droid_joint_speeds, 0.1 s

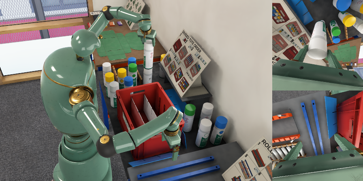R joints 110 77 -88 93 136 -125 53, 467 -486 300, 2 0 -100, -13 99 -1, 110. L joints 144 35 -113 94 -121 123 -117, 530 252 444, 23 33 -92, -82 58 0, 63. Torso joints 271. Base. Camera 174 -1177 1264, 15 75 -64, 98 -18 1

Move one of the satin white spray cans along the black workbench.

[0.00, 0.00, 0.00, -0.01, 0.00, 0.01, -0.01, 0.00, 0.35, 0.49, -0.29, 0.11, -0.08, 0.04, -0.48, 0.52, 0.000, 0.000, 0.000, 0.00]
